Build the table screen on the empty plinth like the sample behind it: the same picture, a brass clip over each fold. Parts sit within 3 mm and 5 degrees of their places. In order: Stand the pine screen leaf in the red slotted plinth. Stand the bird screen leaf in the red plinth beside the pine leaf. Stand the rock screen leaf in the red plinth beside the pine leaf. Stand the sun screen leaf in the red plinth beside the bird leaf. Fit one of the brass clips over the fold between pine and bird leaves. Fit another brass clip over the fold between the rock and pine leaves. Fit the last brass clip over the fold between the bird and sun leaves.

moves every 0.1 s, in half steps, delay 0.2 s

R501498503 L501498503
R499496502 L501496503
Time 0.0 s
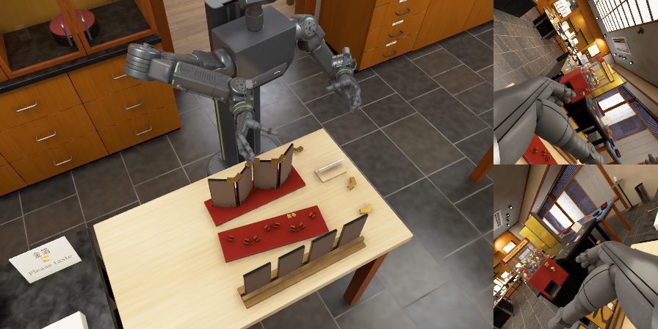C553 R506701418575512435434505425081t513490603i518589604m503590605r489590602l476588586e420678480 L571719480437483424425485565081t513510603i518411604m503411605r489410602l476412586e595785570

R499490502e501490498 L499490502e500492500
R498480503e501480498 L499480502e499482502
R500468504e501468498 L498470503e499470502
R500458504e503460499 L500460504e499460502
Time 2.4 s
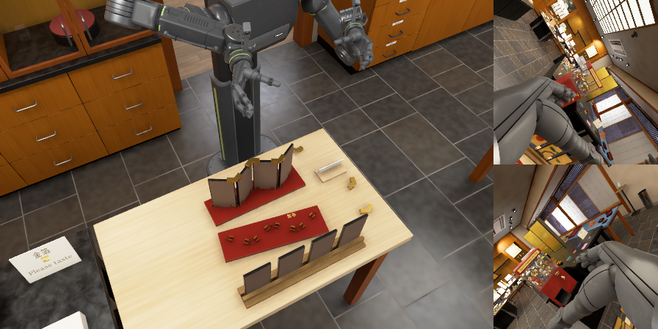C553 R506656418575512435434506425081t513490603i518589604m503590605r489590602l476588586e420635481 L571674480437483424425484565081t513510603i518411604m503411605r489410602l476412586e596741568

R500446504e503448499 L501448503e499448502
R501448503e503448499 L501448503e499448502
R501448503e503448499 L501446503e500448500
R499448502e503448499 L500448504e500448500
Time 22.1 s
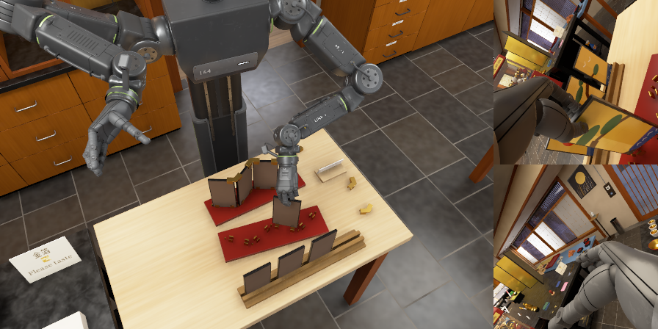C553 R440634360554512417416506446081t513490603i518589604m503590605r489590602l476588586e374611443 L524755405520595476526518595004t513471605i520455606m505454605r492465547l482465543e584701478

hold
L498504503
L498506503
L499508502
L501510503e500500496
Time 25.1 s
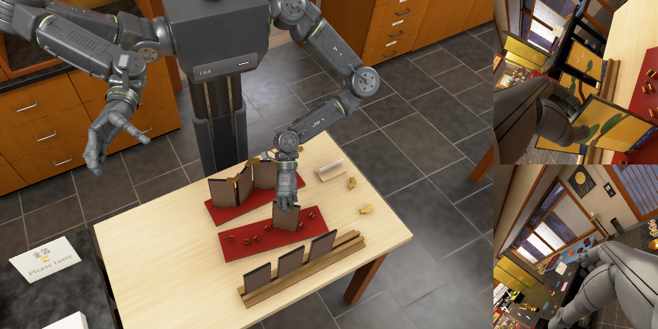C553 R440634360554512417416506446081t513490603i518589604m503590605r489590602l476588586e374611444 L524762406521595476526519595018t513476604i520445605m505446605r492466553l482467548e582703479

Lr500500501
hold
Lr500501501
hold
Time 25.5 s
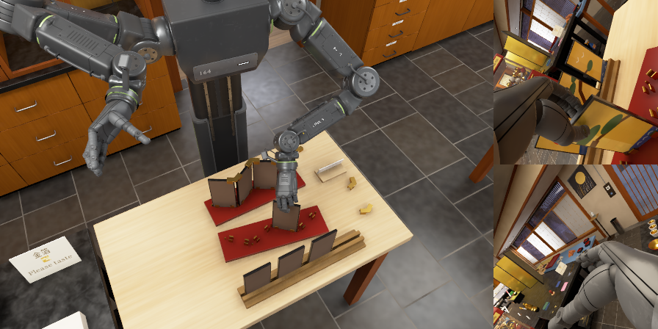C553 R440634360554512417416506446081t513490603i518589604m503590605r489590602l476588586e374611444 L524762405521595476526519595017t513475604i520445605m505446605r491466555l482467550e582703479

hold
L501484503
L501466503
L500446500
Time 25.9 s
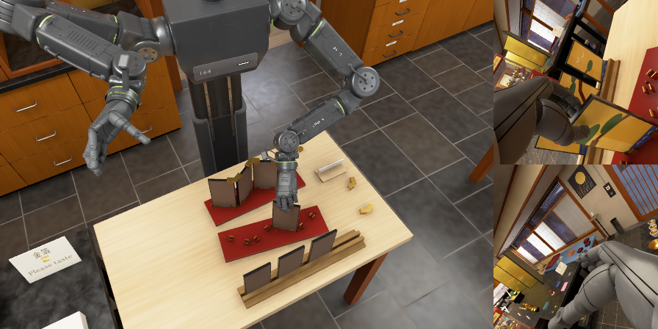C553 R440634360554512417416506446081t513490603i518589604m503590605r489590602l476588586e374611444 L524762406521595476526519595017t513475604i520445605m505446605r491466556l482467550e582703479

L497436496499498502500t500503500i500498500m500497500
L488438477495492509500t500504500i500497500m500496500e499484477
L479448456493484517500e484496468
L470464435489476524500e464512459
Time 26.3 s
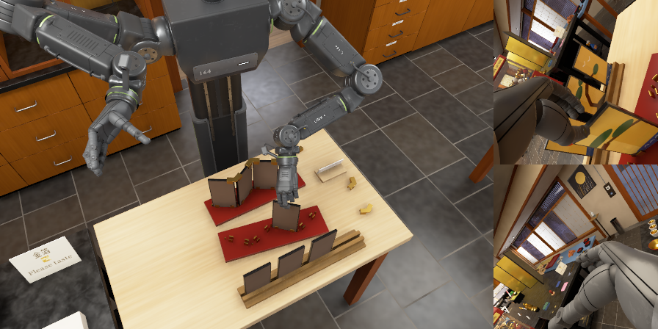C553 R440634360554512417416506446081t513490603i518589604m503590605r489590602l476588586e374611444 L524754405521595476526519595018t513476604i520445605m505446605r491466556l482467550e584701478

L464476422489470528500e449524455
L460486413488468530500e439530454
L459490410489466531500e431530452
L458496412489466531500e425530453
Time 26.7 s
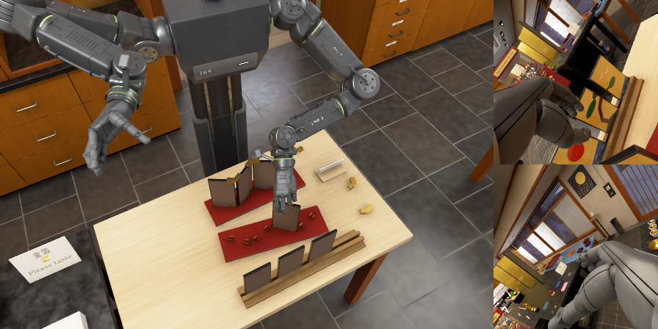C553 R440634360554512417416506446081t513490603i518589604m503590605r489590602l476588586e374611444 L519747395512595473511526596024t513479604i520443605m505442606r491466556l482467550e579702472

L458500412491466532500e420526455
L459504410491466532500e414522454
L458508407494466531500
L458512407496464532500
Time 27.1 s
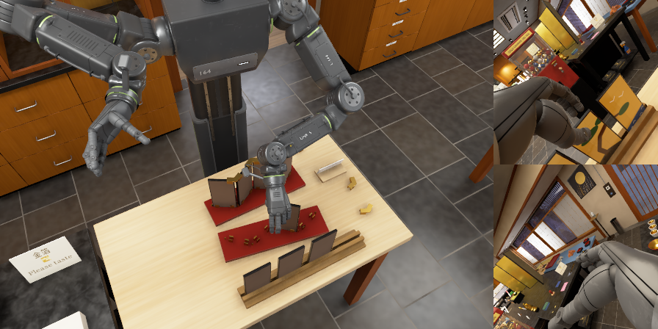C553 R440634360554512417416506446081t513490603i518589604m503590605r489590602l476588586e374611444 L511746378500595469486531594024t513479604i520442605m505442606r491466556l482467550e567707463

L458518412497466530500
L465534427497472526500
L476548450497480517500
L488554473499488511500
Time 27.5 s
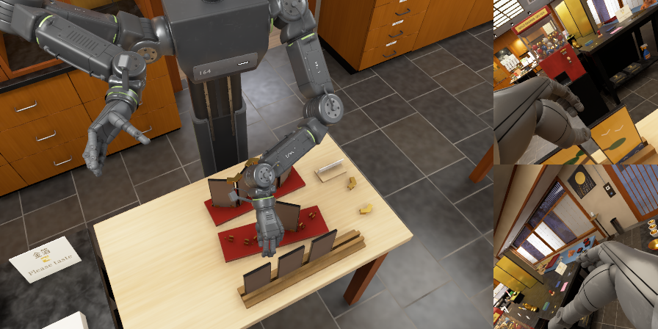C553 R440634360554512417416506446081t513490603i518589604m503590605r489590602l476588586e374611444 L504748361489593465460528588024t513479604i520442605m505442606r491466556l482467550e550709455

L497554489
L500550500
L503542504
L501526503
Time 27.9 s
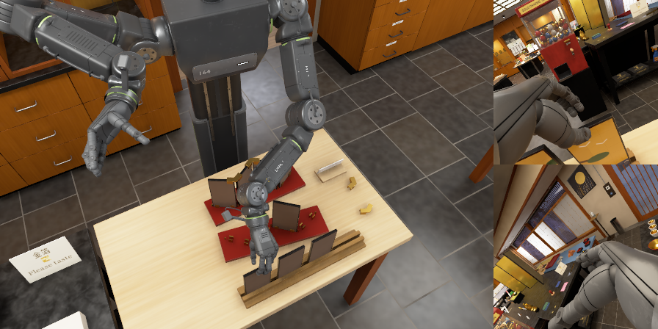C553 R440634360554512417416506446081t513490603i518589604m503590605r489590602l476588586e374611444 L500757354484592464450525583024t513479604i520442605m505442606r491466556l482467550e538710452

hold
hold
hold
hold
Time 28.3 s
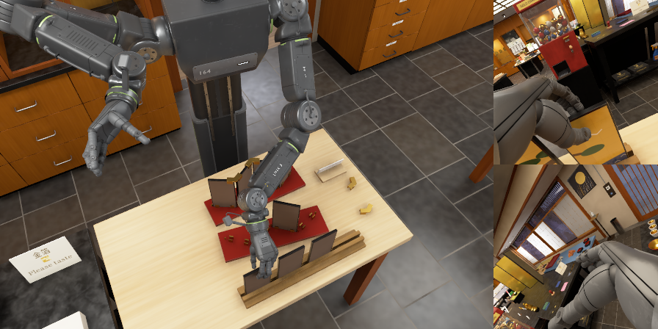C553 R440634360554512417416506446081t513490603i518589604m503590605r489590602l476588586e374611444 L500763354485592463450525583024t513479604i520442605m505442606r491466556l482467550e535711452

hold
hold
L503496504
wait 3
L503500504t500497500i500503500m500503500
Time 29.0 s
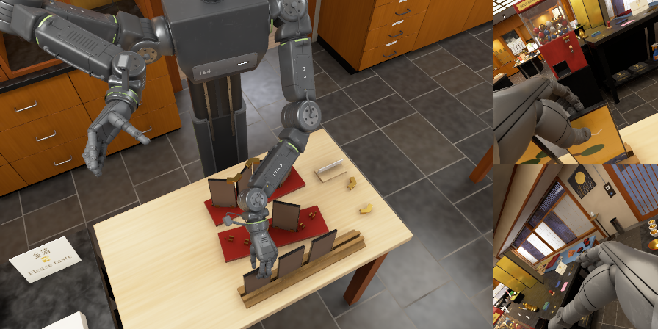C553 R440634360554512417416506446081t513490603i518589604m503590605r489590602l476588586e374611444 L500763354484592463450525583024t513479604i520442605m505442606r491466556l482467550e536711452

L501502503500498500500t500496499i500502499m500502499
L501502503t500491498i499504499m500504498r500500498l500500498
Lt500496500i500504500m500505500r501500500l501500500
Li500502501r500499500
Lt500500501i500502501r500500501l500500501
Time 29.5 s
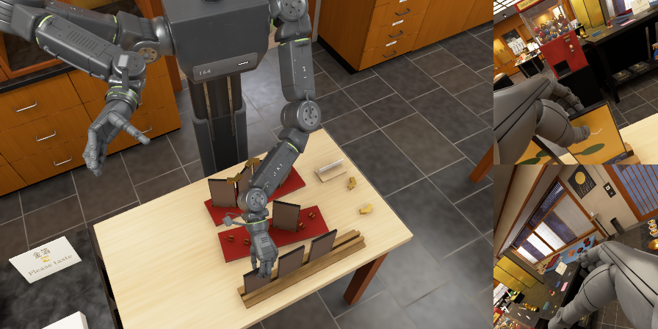C553 R440634360554512417416506446081t513490603i518589604m503590605r489590602l476588586e374611444 L500763354485592463450525583018t513475604i520445605m505445605r491466555l482467550e535711452

Lt500498501i500504500m500505500
Lt500497500i500505500m500505500
Lt500496500i500506500m500505500
Lt500495500i500505500m500505500
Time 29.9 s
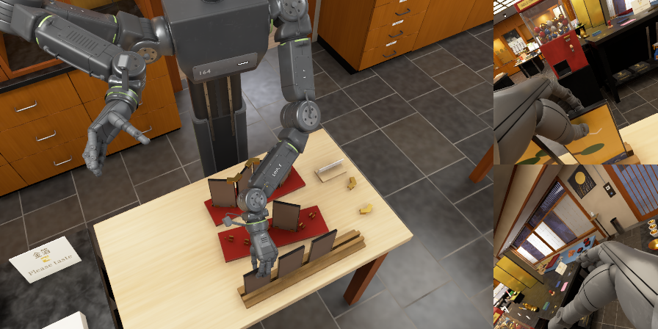C553 R440634360554512417416506446081t513490603i518589604m503590605r489590602l476588586e374611444 L500763354485592463450525583012t513473604i520448605m505449605r492466556l482467550e535711452

Lt499500500i500506500m500501500
Lt500497499i500502499m500502499
Lt501492497i499503498m499504497r500500499l501500499
Lt501488496i499503498m499505497r500500497l501500498e504494493
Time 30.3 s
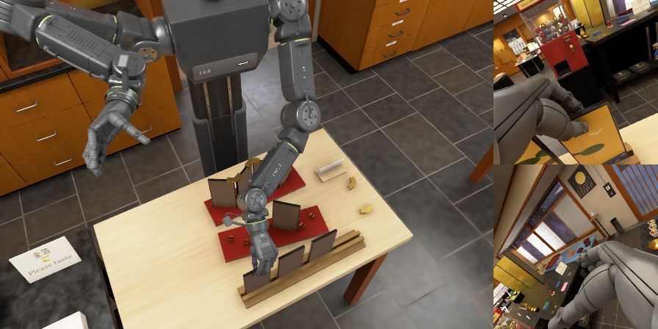C553 R440634360554512417416506446081t513490603i518589604m503590605r489590602l476588586e374611444 L500763354485592463450525583006t513471605i520453606m506453606r492466556l482467550e535711452

L501486503t501490497
L503470502i499505498m500505498l501500498
L503454504r500500498l501500498
L502446505r500500498
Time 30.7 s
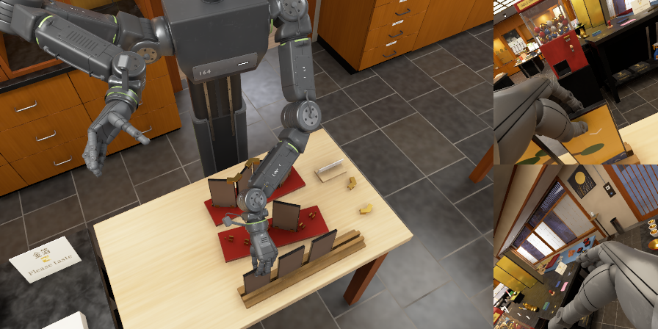C553 R440634360554512417416506446081t513490603i518589604m503590605r489590602l476588586e374611444 L500763354485592463450525583004t513470604i520453605m505453605r492466553l482467549e536710452

L501444514500498500500
L504446525500496500500t501490497r500500498l500500498
L505462551502490501500
L505482576503484502500
